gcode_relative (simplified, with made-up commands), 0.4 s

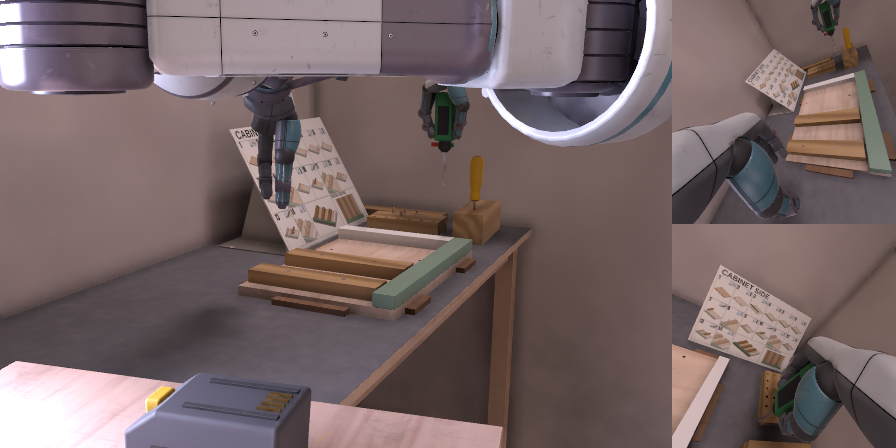R 794 -301 1108, 4 -1 -100, 98 22 4, 35, tips 8 28 151, 30 79 154, 7 88 155. L 532 278 1064, 0 0 -100, -91 40 0, 60, tips 21 -18 154, 29 -98 155, 6 -98 154. Base. Camera -449 855 1259, 80 -56 -21, -57 -82 0

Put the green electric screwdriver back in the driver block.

T1 G91 G1 X14.0 Y-105.3 Z2.8 A-0.2 B-0.6 C-4.4 S20.0
T2 G91 G1 X0.0 Y0.0 Z0.0 A0.0 B0.0 C0.0 S59.4
